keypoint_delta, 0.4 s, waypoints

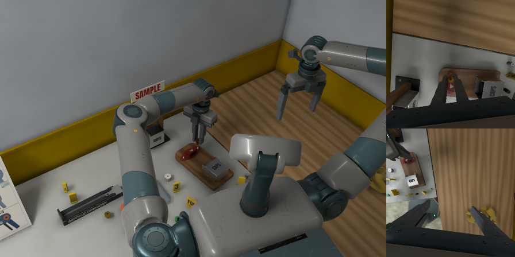R 413 928 1070, 0 100 0, 93 0 37, 128. L 78 1164 1146, 0 100 0, 82 0 -57, 20. Base. Camera 1239, 3 69 72, 100 -5 0

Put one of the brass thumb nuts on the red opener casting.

R500500500500500500500500500 L501504500484501511516501489 B500500500
